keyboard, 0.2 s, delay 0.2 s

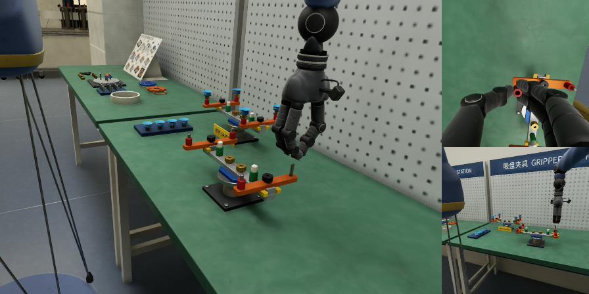R 191 269 680, 1 100 0, -86 1 -51, 4, tips 0 -14 177, 15 11 178, -15 14 179. Base. Camera 446, 2 38 92, 100 -6 0

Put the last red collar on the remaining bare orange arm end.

> a1 f1 x4
